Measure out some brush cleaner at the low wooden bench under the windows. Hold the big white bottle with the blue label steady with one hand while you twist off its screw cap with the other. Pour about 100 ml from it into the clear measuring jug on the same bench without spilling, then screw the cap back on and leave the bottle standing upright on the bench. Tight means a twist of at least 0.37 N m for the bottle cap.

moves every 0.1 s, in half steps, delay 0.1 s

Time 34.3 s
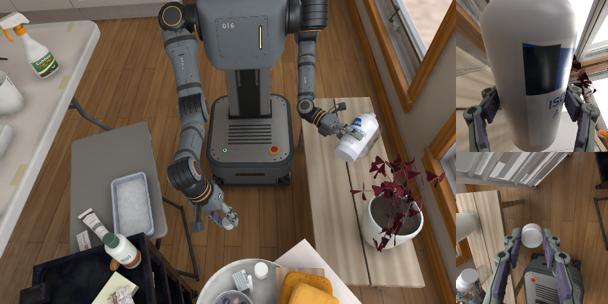C554 R481706339535593487408536513032e457679423 L595729418568503427482404480079e563693533

hold
hold
hold
hold
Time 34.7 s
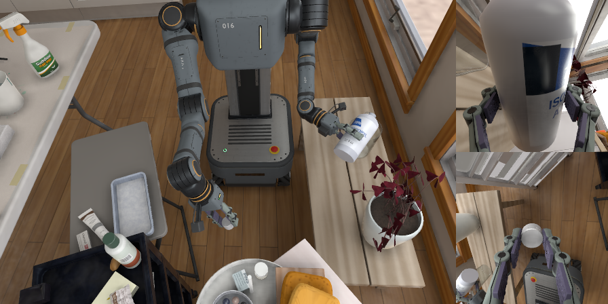C554 R481706339535593487408536513032e457679423 L595729418568503427482404480079e563693533

hold
hold
hold
hold
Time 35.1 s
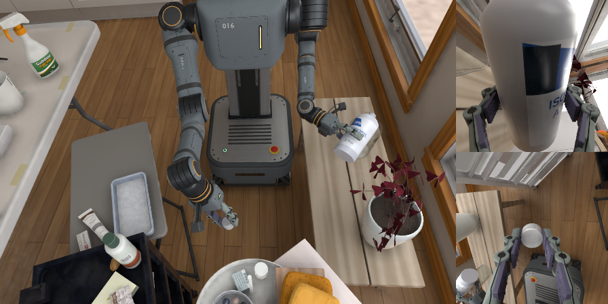C554 R481706339535593487408536513032e457679423 L595729418568503427482404480079e563693533

hold
hold
hold
hold
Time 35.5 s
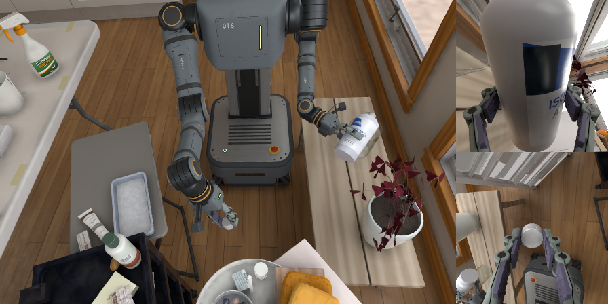C554 R481706339535593487408536513032e457679423 L595729418568503427482404480079e563693533

hold
L498494499492500508500
L496490498486500513500
L496486498479500519500
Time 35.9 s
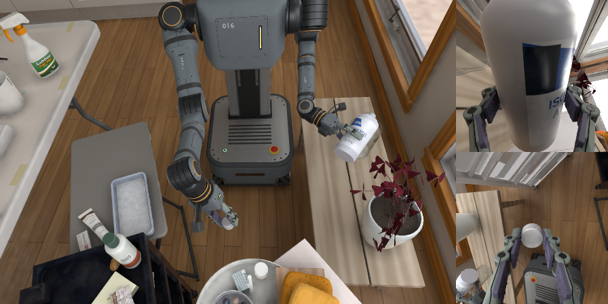C554 R481706339535593487408536513032e457679423 L595728418568502427485403483079e563693533

L496484500479500519500
L497486501484500513500
hold
hold
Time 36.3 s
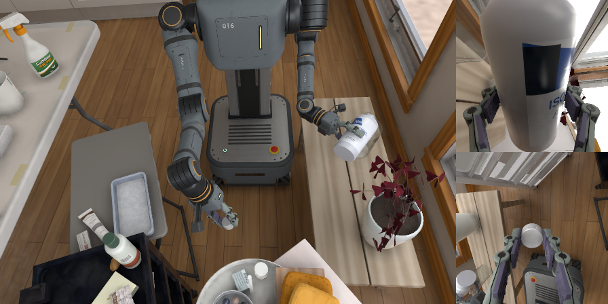C554 R481706339535593487408536513032e457679423 L595727417568501427494400493079e563693533

hold
hold
hold
hold
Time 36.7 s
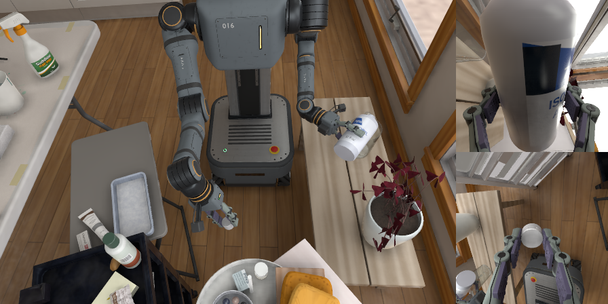C554 R481706339535593487408536513032e457679423 L595727417568501427494400493079e563693533

hold
hold
hold
hold
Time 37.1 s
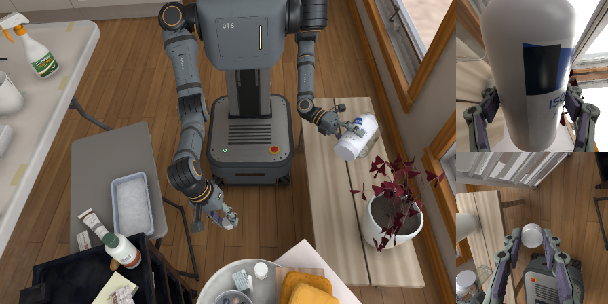C554 R481706339535593487408536513032e457679423 L595727417568501427494400493079e563693533

hold
hold
hold
hold
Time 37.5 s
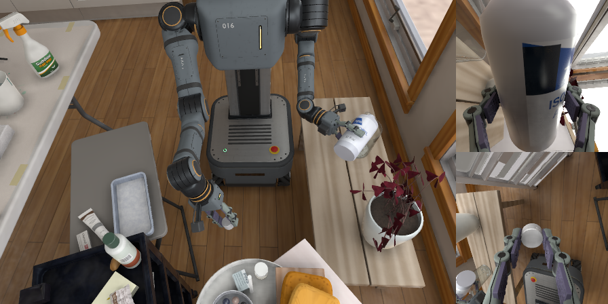C554 R481706339535593487408536513032e457679423 L595727417568501427494400493079e563693533

hold
hold
hold
hold
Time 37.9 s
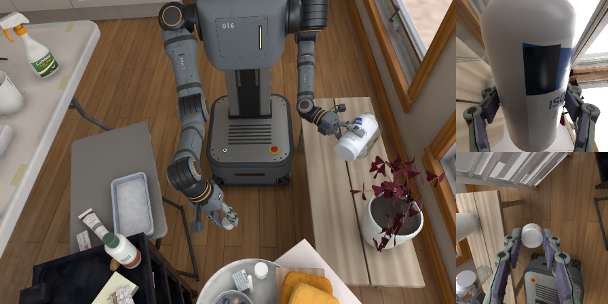C554 R481706339535593487408536513032e457679423 L595727417568501427494400493079e563693533

hold
hold
hold
hold
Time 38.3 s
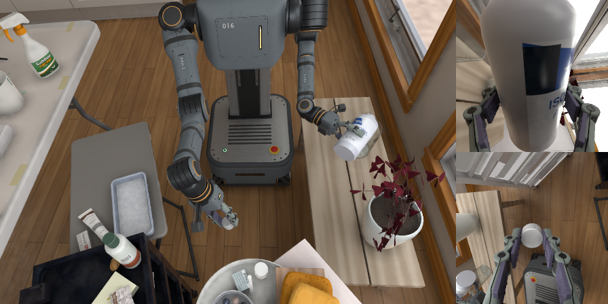C554 R481706339535593487408536513032e457679423 L595727417568501427494400493079e563693533

L500496500499500502500
L500496500497500503500
hold
hold
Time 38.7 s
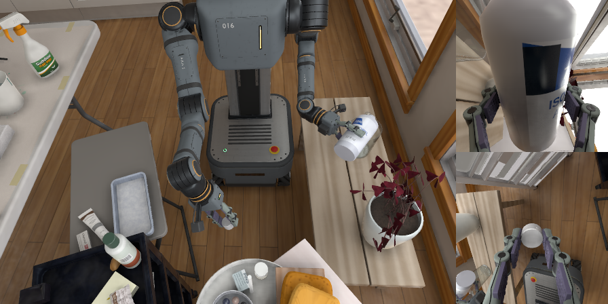C554 R481706339535593487408536513032e457679423 L595726417568501427495400494079e563693533

hold
L499496502
hold
hold
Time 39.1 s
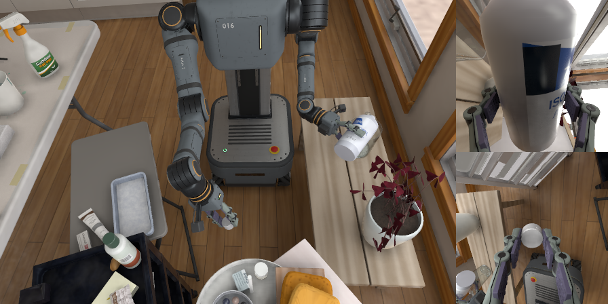C554 R481706339535593487408536513032e457679423 L595726417568501427495400495079e563693533

hold
hold
hold
hold
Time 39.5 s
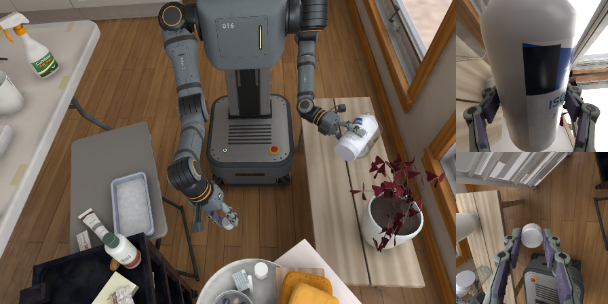C554 R481706339535593487408536513032e457679423 L595726417568501427495400495079e563693533

hold
hold
L499500502508500492500
L498504504517498485500
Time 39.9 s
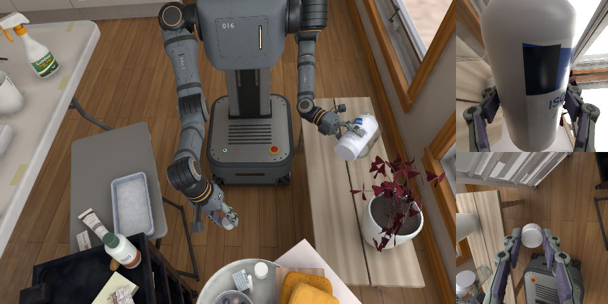C554 R481706339535593487408536513032e457679423 L595727417568501427494400494079e563693533

L500508504524498480500
L500510504524500480500
L501506503517500485500
L499502502
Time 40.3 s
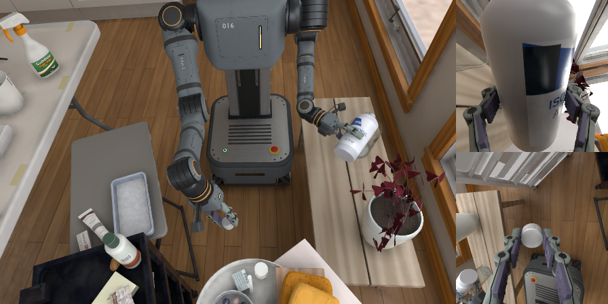C554 R481706339535593487408536513032e457679423 L595728418569503427484403481079e563693533

L499498502503500497500
hold
hold
hold
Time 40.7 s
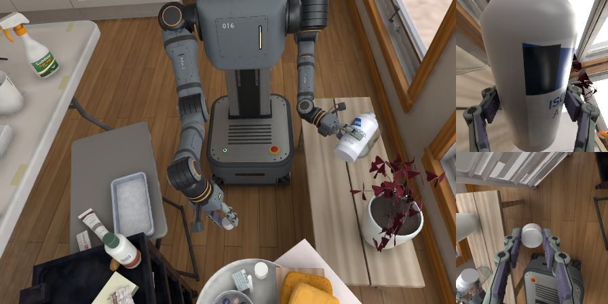C554 R481706339535593487408536513032e457679423 L595729418569503427483404480079e563693533

hold
hold
hold
hold
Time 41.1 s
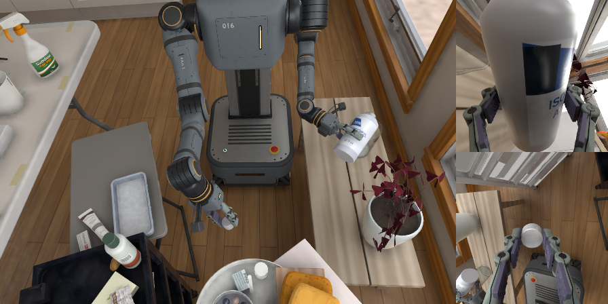C554 R481706339535593487408536513032e457679423 L595729418569503427483404480079e563693533

hold
hold
hold
hold
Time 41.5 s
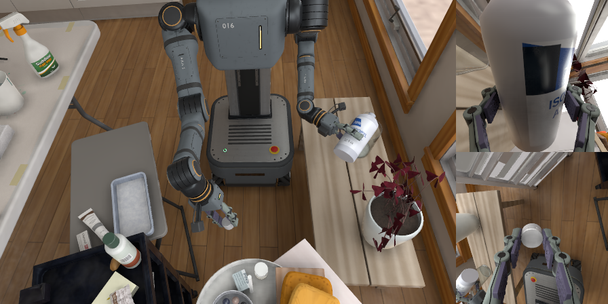C554 R481706339535593487408536513032e457679423 L595729418569503427483404480079e563693533

hold
hold
L499498502504500495500
L501498503511500489500
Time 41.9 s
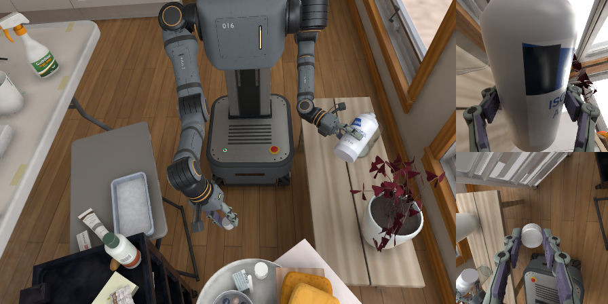C554 R481706339535593487408536513032e457679423 L595729418569503427482404479079e563693533

L502494505519500482500
L504488506525500478500
L504482506529500473500
L502478505532500470500
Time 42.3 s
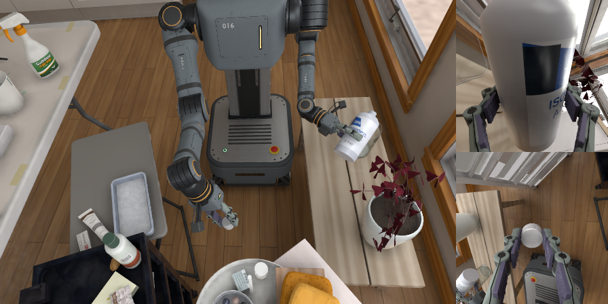C554 R481706339535593487408536513032e457679423 L596728419569504428471410467079e564692533

L501482503536500467500
L498488499536500467500
L495496496536502467500
L491504490536502467500
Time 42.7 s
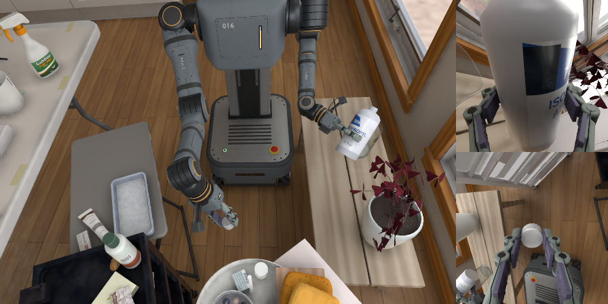C554 R481706339535593487408536513032e457679423 L596726418570506429456425450079e564692534

L484510480533506468500
L476514468530512469500
L466518451525520472500
L456522436524528473500
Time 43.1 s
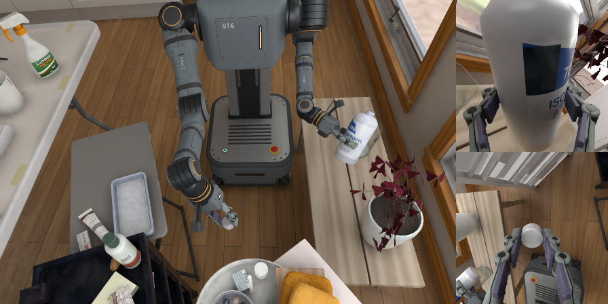C554 R481706339535593487408536513032e457679423 L593729414567507426441445441079e560695531

L447524421522534474500
L439524413520538474500
L432526408519540475500
L427524406516542477500
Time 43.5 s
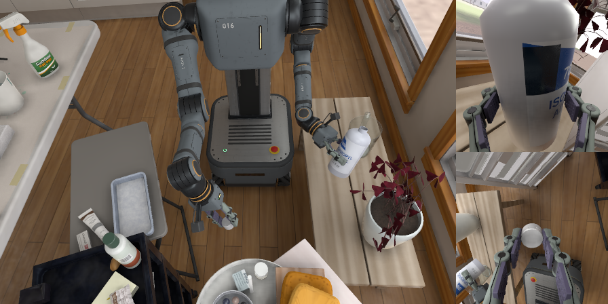C554 R481706339535593487408536513032e457679423 L584733400553507416423462448079e558701524

L422524406516542478500
L418522407516544478500
L415522408515544480500
L413520409513546479500
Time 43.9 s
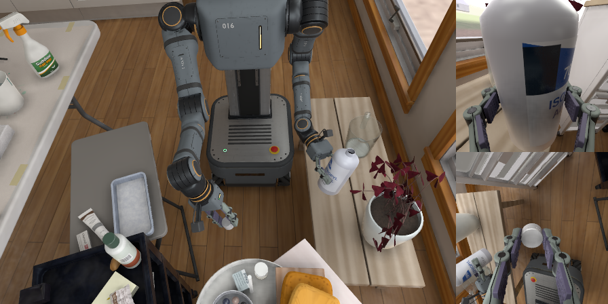C554 R481706339535593487408536513032e457679423 L571738384533510406409477465079e556707515

L409518412512546481500
L408516415510546481500
L406514419510546481500
L405512423509548480500
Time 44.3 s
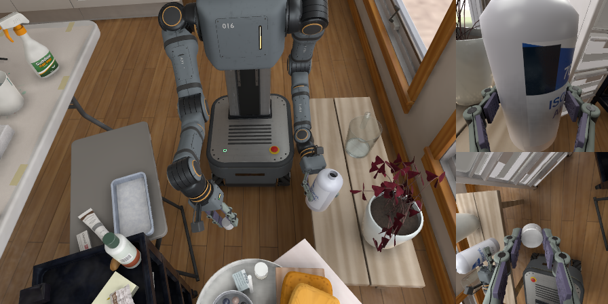C554 R481706339535593487408536513032e457679423 L556741369511513401401490488079e554711504

L406512425506548481500
L404512429506548481500
L402512433503548482500
L403512437501548481500
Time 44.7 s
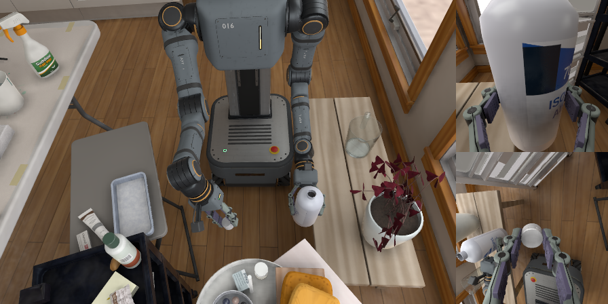C554 R481706339535593487408536513032e457679423 L540743357486517402401502514079e552714491

L404510440501548483500
L406508441501548483500
L405506442501548483500
L406504445499548482500
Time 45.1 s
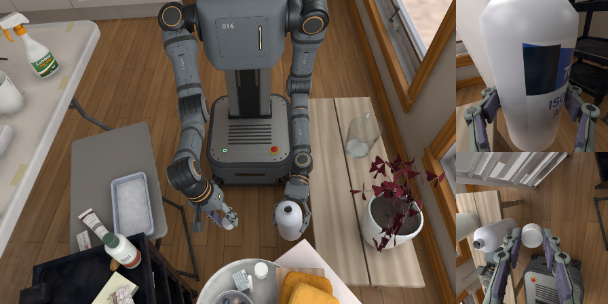C554 R481706339535593487408536513032e457679423 L524746346463520409409512540079e550715477

L408504450499548482500
L409502453497548481500
L410500456497548481500
L413496459497546481500
